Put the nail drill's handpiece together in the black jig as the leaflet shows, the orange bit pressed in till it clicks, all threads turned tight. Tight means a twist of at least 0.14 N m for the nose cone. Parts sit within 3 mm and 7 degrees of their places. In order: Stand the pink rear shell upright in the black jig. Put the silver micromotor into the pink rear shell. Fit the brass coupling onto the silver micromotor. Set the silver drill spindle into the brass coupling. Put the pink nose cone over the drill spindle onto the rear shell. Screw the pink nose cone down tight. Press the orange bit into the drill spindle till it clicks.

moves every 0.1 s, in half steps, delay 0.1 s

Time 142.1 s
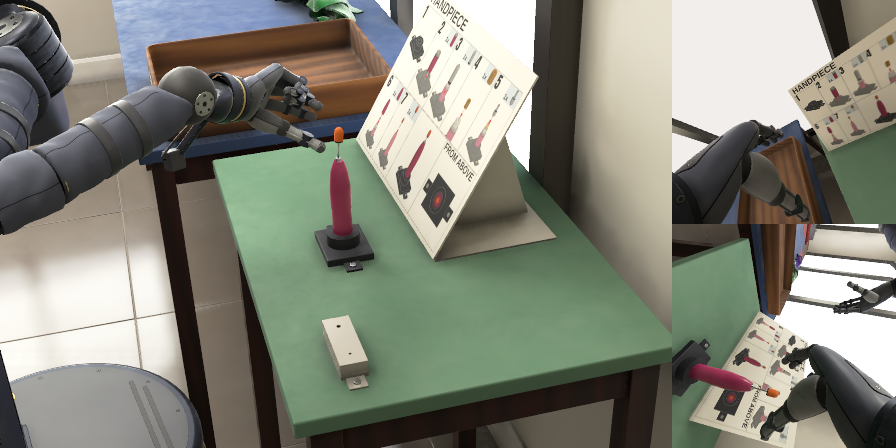C531 R484654580584553509493494600088t515495625i524597625m506599625r490541565l478539560e391638497 L469623668500600500408500460096t515512623i521394624m504394625r487393622l472396602e405590726

R506472503510524519500t500502499i500495500m500495500
R508474502511526521500t500505500i500495500m500495500
R509476504513526520500t500506500i500495500m500495500
R511480503512526518500t500505500i500495500m500495500
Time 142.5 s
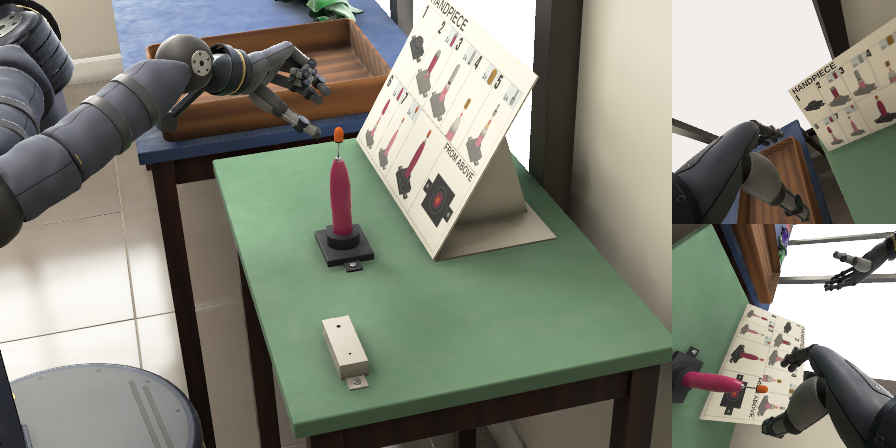C531 R485649580577564500512486598078t515499624i524591625m506592625r490541565l478539560e397636497 L469623668500600500408500460096t515512623i521394624m504394625r487393622l472396602e405590726

R511484503512526518500t500505500i500495500m500495500
R514486504512524518500t500505500i500495500m500495500
R514490504510524519500t500505500i500495500m500495500
R515494503510526519500t500505500i500495500m500495500
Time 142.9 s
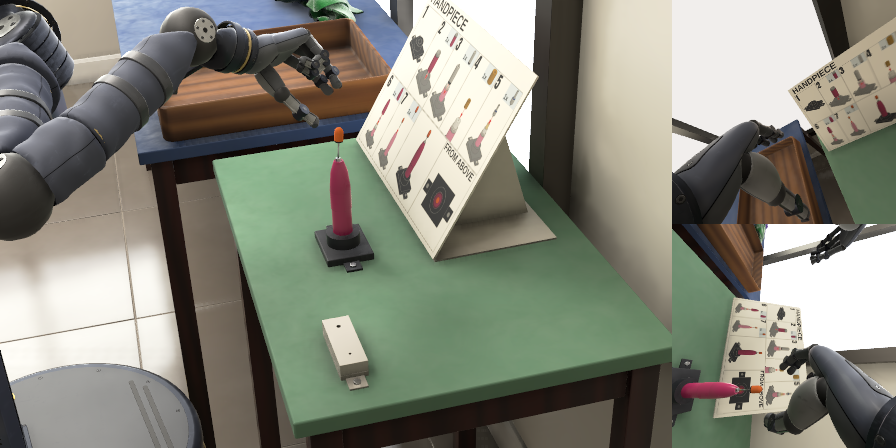C531 R487645581566575493533480592065t515505624i524585625m506586625r490541565l478539560e406633498 L469623668500600500408500460096t515512623i521394624m504394625r487393622l472396602e405590726

R515498503512526518500t500505500i500495500m500495500
R514500501512524518500t500505500i500495500m500495500
R513502502511524521500t500505500i500495500m500495500
R511504503511524521500t500504500i500495500m500495500
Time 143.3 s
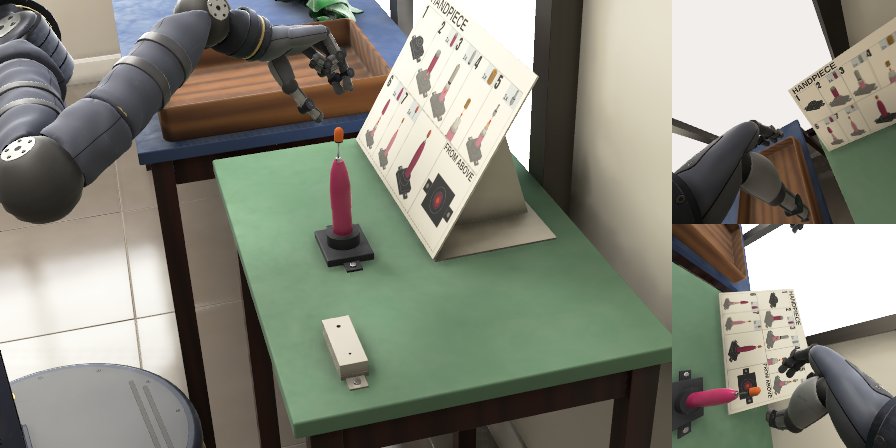C531 R490645581552584489552479582053t515511624i524578625m506580625r490541565l478539560e414629500 L469623668500600500408500460096t515512623i521394624m504394625r487393622l472396602e405590726

R510506502512526518500t500504500i500495500m500495500
R509506500512526518500t500504500i500495500m500495500
R509506500510524519500t500504500i500495500m500495500
R507506501510524519500t500504500i500495500m500495500
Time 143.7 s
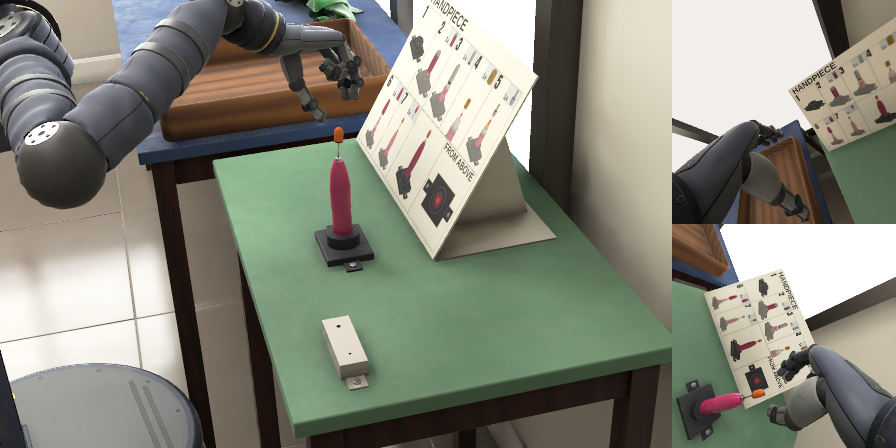C531 R492647581536592488570481569042t515516624i524572625m506573625r490541565l478539560e420626502 L469623668500600500408500460096t515512623i521394624m504394625r487393622l472396602e405590726

R507506501510524519500t500504500i500495500m500495500
R504506500510524519500t500505500i500495500m500495500
R504506500512524518500t500505500i500495500m500495500
R506506499512526518500t500505500i500495500m500495500
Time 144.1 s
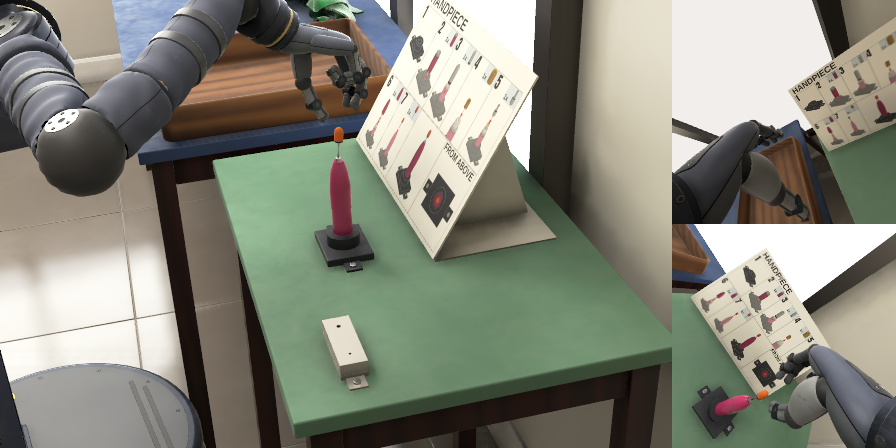C531 R493648581520598491584488553031t515521624i524566625m506567625r490541565l478539560e425624504 L469623668500600500408500460096t515512623i521394624m504394625r487393622l472396602e405590726

R506506499510524519500t500505500i500495500m500495500
R504506500508520516500t500505500i500495500m500495500
R503508501508518514500t500505500i500495500m501495500
R502508499506512511500t500505500i500494500m501495500
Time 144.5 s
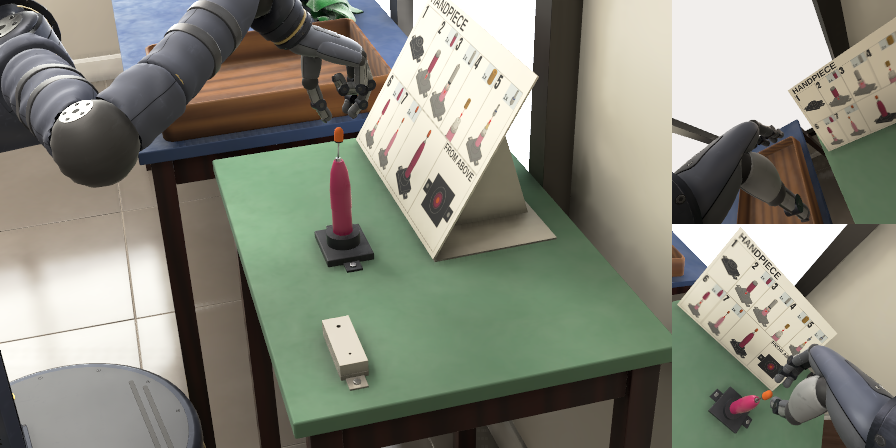C531 R493650581505600497593496537018t515527624i524560626m506561626r490541565l478539560e429622506 L469623668500600500408500460096t515512623i521394624m504394625r487393622l472396602e405590726

R500508500503508505500t500505500i500494500m500495500
R499508498t500505500i500494500m500494500
R500506500t500505500m500494500
Rt500505500
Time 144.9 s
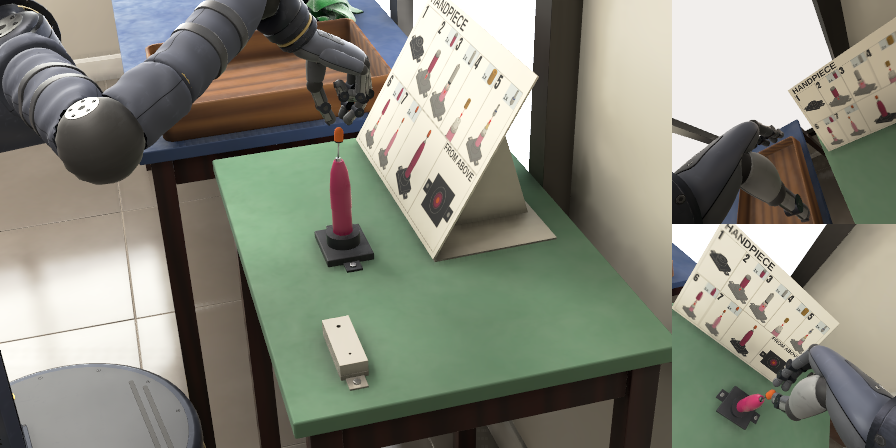C531 R493652581500600500595500530006t515533625i524553626m506555626r490541565l478539560e429622507 L469623668500600500408500460096t515512623i521394624m504394625r487393622l472396602e405590726

Rt500505500
Rt499505500
Rt499505500
Rt500504499i499498499m500498499
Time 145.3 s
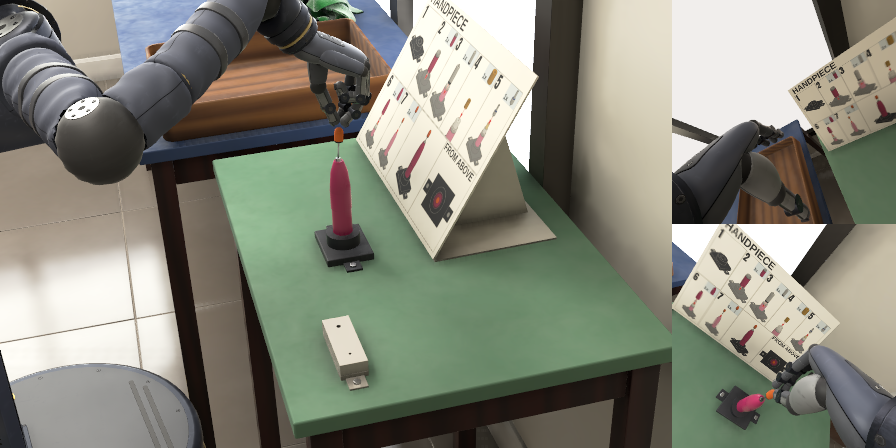C531 R493652581500600500595500530000t515539625i524551626m507550626r490541565l478539560e429622507 L469623668500600500408500460096t515512623i521394624m504394625r487393622l472396602e405590726

Rt501507497i499496498m499496498r500500499l500501498
Rt500504498i499497499m499498498r500500497l501500497
Rl501500497
R497502499r500500497l501500497
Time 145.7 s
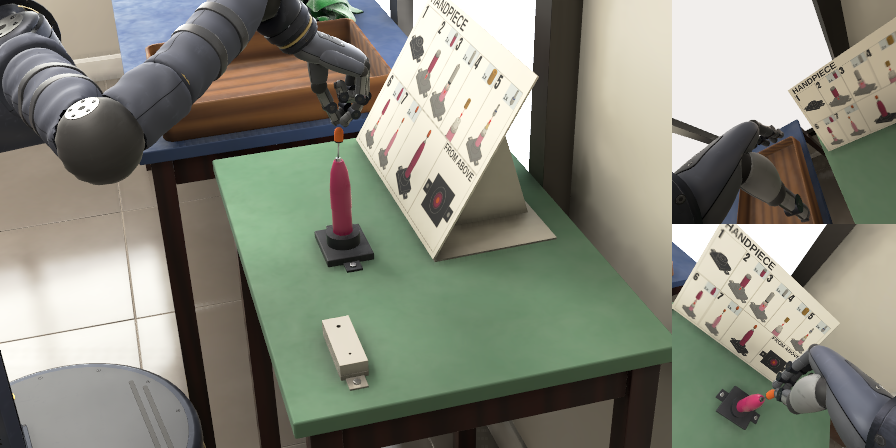C531 R493652581500600500595500530000t515541624i524550625m506550625r490541564l479539558e429622507 L469623668500600500408500460096t515512623i521394624m504394625r487393622l472396602e405590726

R495504498l500501498
R493506499503500501500i500498499r499501498
R493506499m500498500
R496506500
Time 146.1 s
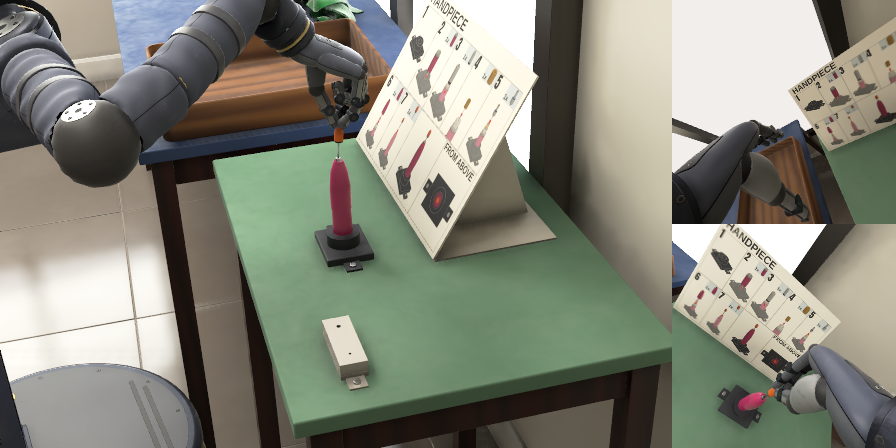C531 R492653581500600501595500530000t515541624i524550625m506550625r490541561l479540555e429622506 L469623668500600500408500460096t515512623i521394624m504394625r487393622l472396602e405590726

R498506501
R498506501
R497504499
R496502497
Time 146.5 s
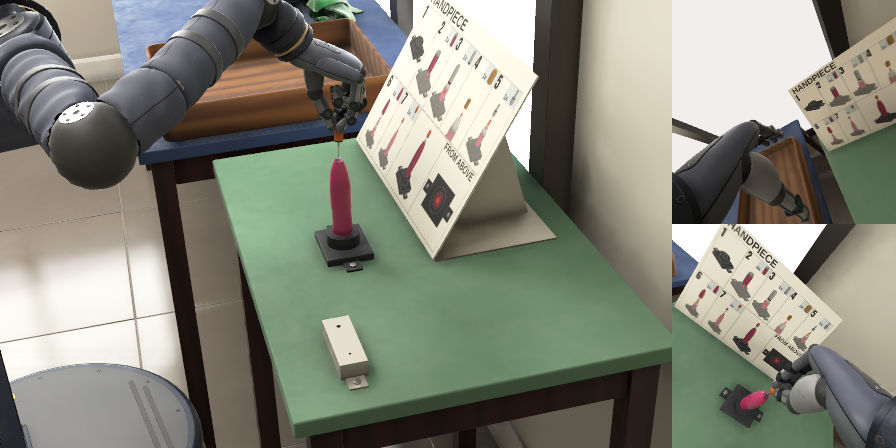C531 R492654581500600501595500530000t515541624i524550625m506550625r490541561l479540555e428623506 L469623668500600500408500460096t515512623i521394624m504394625r487393622l472396602e405590726

R496502497
R497504499t501507498i499497499m500497498
Rr500501498l500501498
R499504498t501506498i499495499m500495499
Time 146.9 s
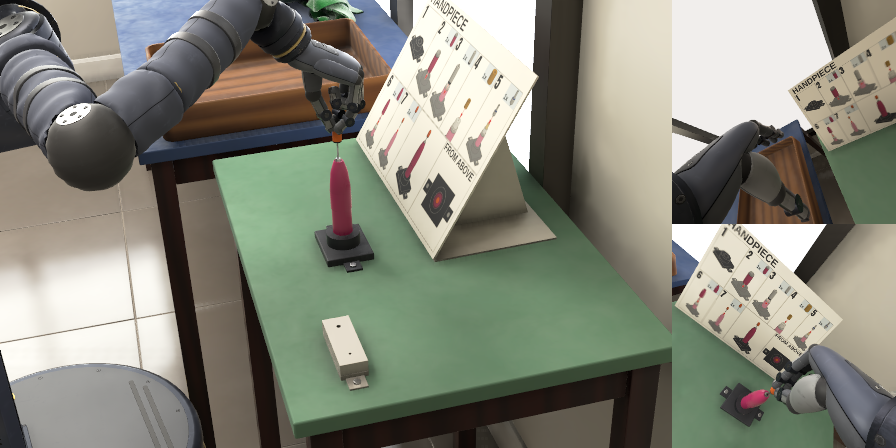C531 R491655581500600501595500530000t515542624i524549625m506549625r490541561l479540555e427623505 L469623668500600500408500460096t515512623i521394624m504394625r487393622l472396602e405590726

R499506498
Rm500495498
R500506500
hold
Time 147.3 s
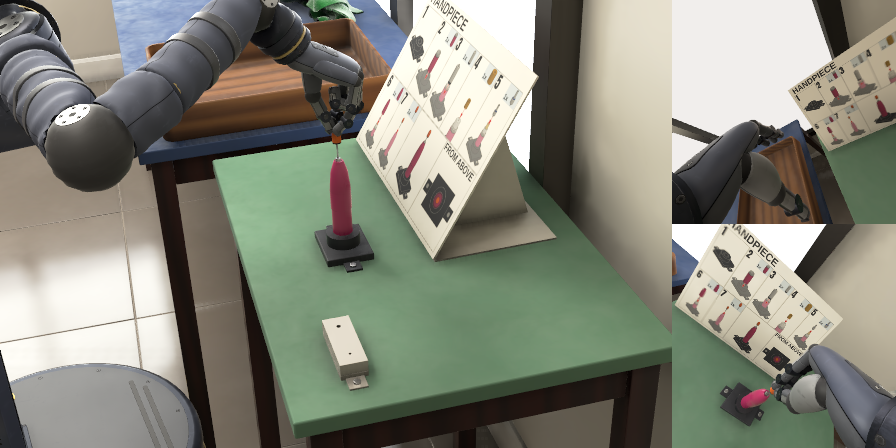C531 R491655581500600501595500530000t516541624i524548625m506548625r490542559l478541553e427623505 L469623668500600500408500460096t515512623i521394624m504394625r487393622l472396602e405590726

Rr500500501l501500501
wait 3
R499504498l500499500
Rr500499501
R499506498l500499501
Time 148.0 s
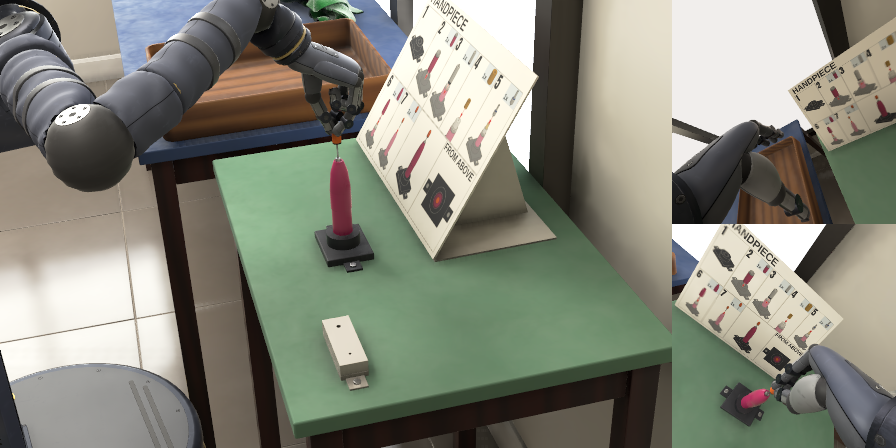C531 R491655581500600501595500530000t515541624i524548625m507548625r490542560l479541554e427623505 L469623668500600500408500460096t515512623i521394624m504394625r487393622l472396602e405590726

R501506497498498501500
R501508497
R500512500
R500514500
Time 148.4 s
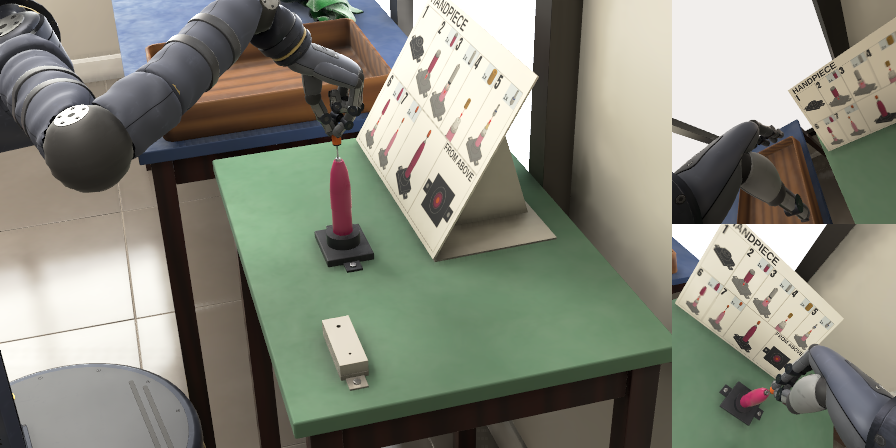C531 R491656580500600500595500531000t516541624i524548625m507548625r490541561l478540555e427623505 L469623668500600500408500460096t515512623i521394624m504394625r487393622l472396602e405590726

R499516498
R499520498
R500520500
R499520498
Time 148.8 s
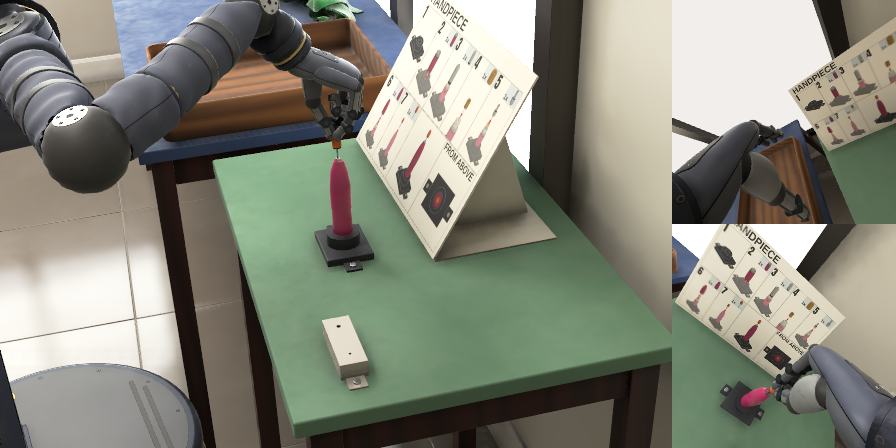C531 R491657580500600500595500531000t516541624i524548625m507548625r490541561l478540555e426624505 L469623668500600500408500460096t515512623i521394624m504394625r487393622l472396602e405590726

R501524497
R502502499500500500500
R502500499499500503500
hold
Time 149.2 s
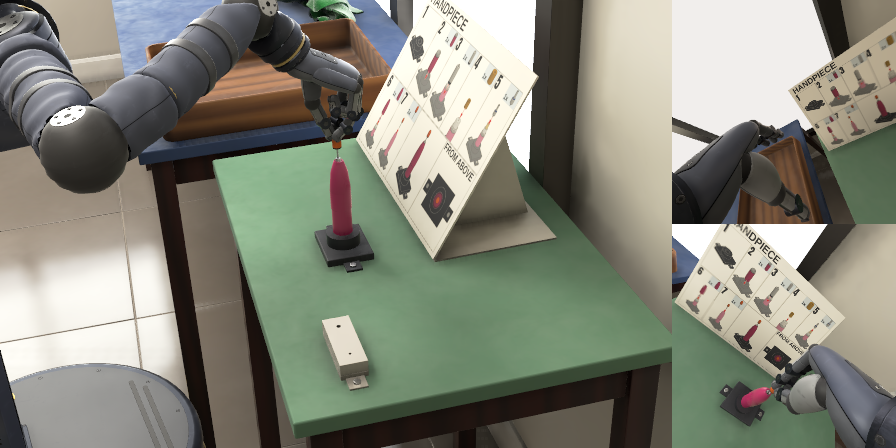C531 R491657580501600501595499531000t516541624i525548625m506548625r490541561l478540555e426624505 L469623668500600500408500460096t515512623i521394624m504394625r487393622l472396602e405590726

hold
hold
hold
R501486497498502501500t500506498i498497499m499498499
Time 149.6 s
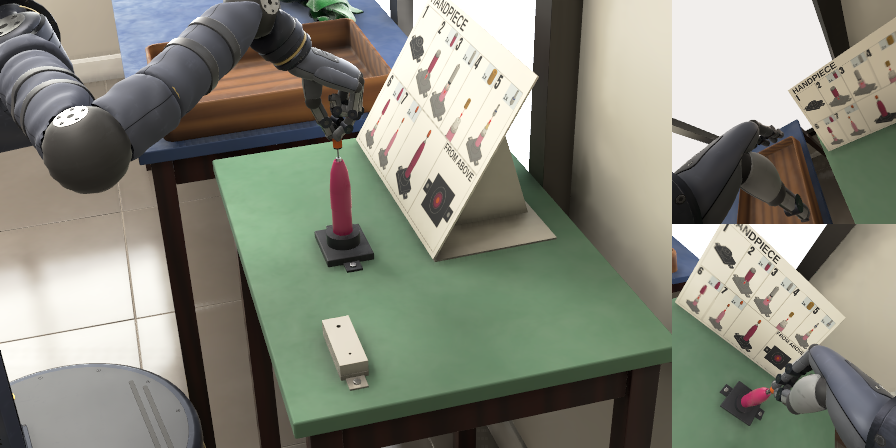C531 R491657580500600500595500531000t516541624i525548625m507547625r490541561l478540555e426624505 L469623668500600500408500460096t515512623i521394624m504394625r487393622l472396602e405590726

R502468492498504501500t500498500i500505501m500506501r500500502l501500501
R513452473500504500500t499485501i501517502m501521502r500499503l500500502
R524448447500506500500t500477501i501523501m501525502r500499505l500500503
R533458421500508500500t500479500i501523499m500520499r500499503l500500502
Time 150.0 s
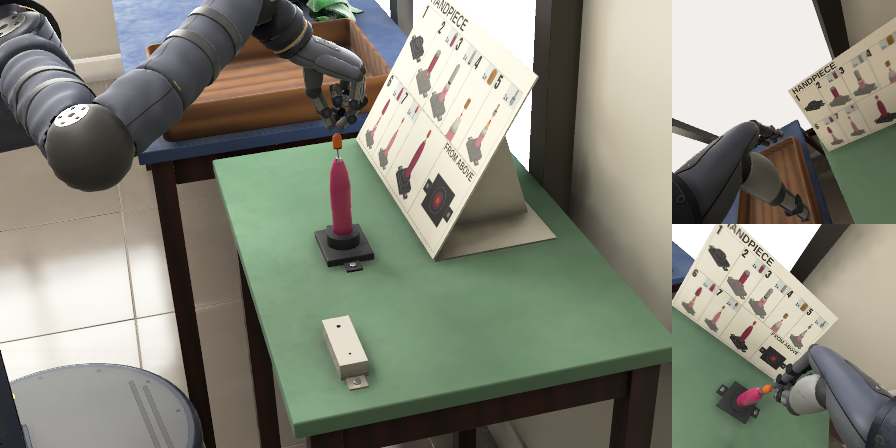C531 R493651578500600500596500529002t515537624i524553627m507555626r490541562l479540556e426623505 L469623668500600500408500460096t515512623i521394624m504394625r487393622l472396602e405590726

R538472410500508500500i499515498m499512498r500500502l500500502
R536486415500508500500m499505499
R529498430499506498500l501500501
R520506453499506498500
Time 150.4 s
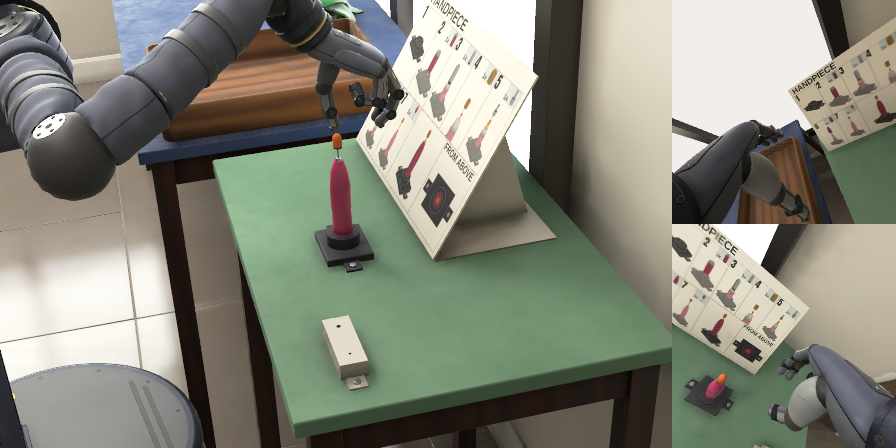C531 R500644560499600500597501523044t515517624i524576625m506576625r490540566l478540559e422625503 L469623668500600500408500460096t515512623i521394624m504394625r487393622l472396602e405590726

R512510476497506499500
R503508489l500499500
hold
hold
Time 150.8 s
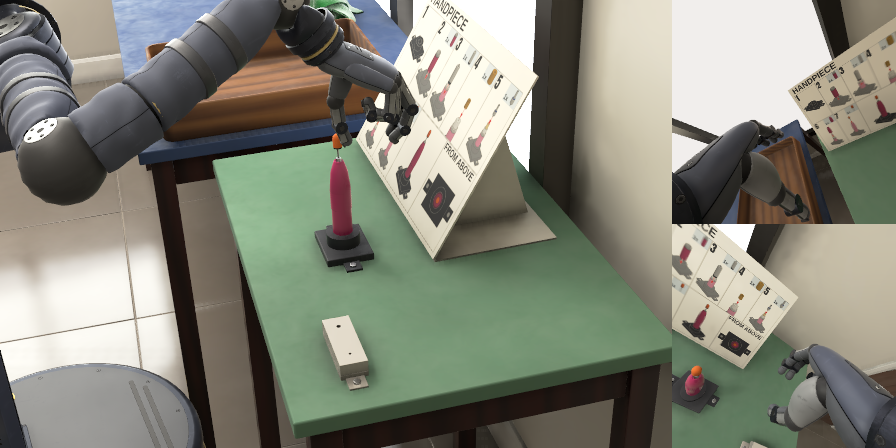C531 R503646552500600499598500519045t515516624i524577625m506577625r490540566l479539559e420625502 L469623668500600500408500460096t515512623i521394624m504394625r487393622l472396602e405590726

hold
hold
R501500502
hold
hold
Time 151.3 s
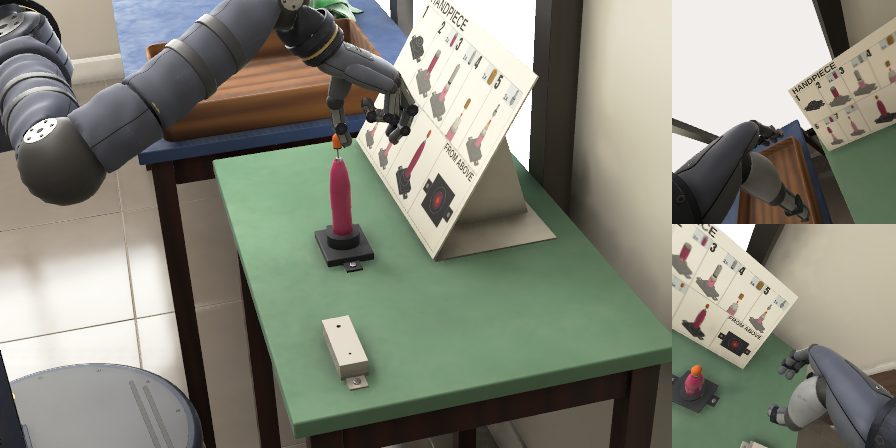C531 R503646553500600499598500520045t515516624i524577625m506577625r490540566l479539559e420625502 L469623668500600500408500460096t515512623i521394624m504394625r487393622l472396602e405590726

hold
hold
hold
hold
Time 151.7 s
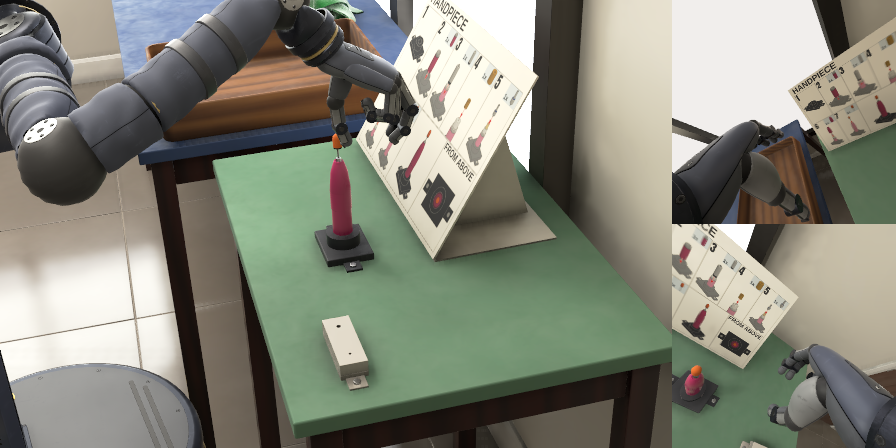C531 R503646553500600499598500519045t515516624i524577625m506577625r490540566l479539559e420625502 L469623668500600500408500460096t515512623i521394624m504394625r487393622l472396602e405590726

hold
hold
hold
hold
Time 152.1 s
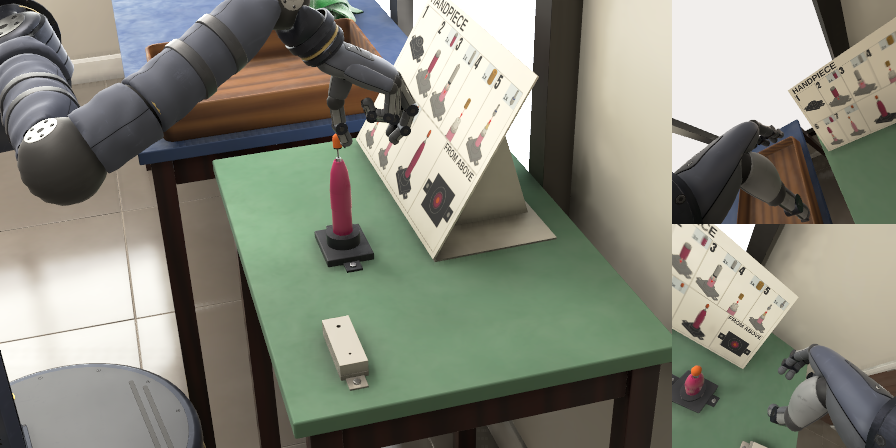C531 R503646553500600499598500520045t515516624i524577625m506577625r490540566l479539559e420625502 L469623668500600500408500460096t515512623i521394624m504394625r487393622l472396602e405590726

done
